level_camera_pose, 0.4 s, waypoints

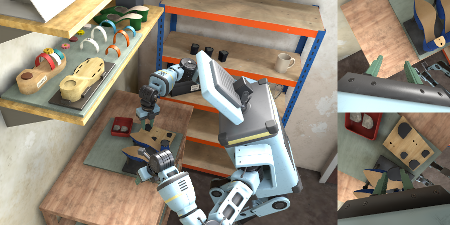R -40 1117 1168, 0 100 -1, 85 1 52, 35. L -34 1079 802, -32 91 27, 81 10 58, 60. Base. Camera 1283, 4 66 75, 100 -6 0
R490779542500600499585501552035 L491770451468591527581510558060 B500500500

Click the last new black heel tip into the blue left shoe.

R495777531500600499537501593022
